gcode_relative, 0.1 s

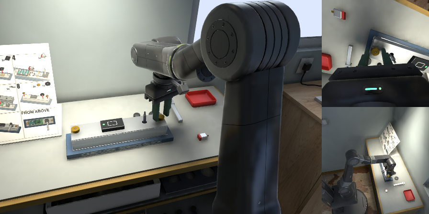R 563 16 92, 0 0 -100, -39 92 0, 36. Base. Camera -51 255 587, 76 -29 -58, -31 -95 7

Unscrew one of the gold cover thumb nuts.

G91 G1 X0.1 Y0.7 Z-1.1
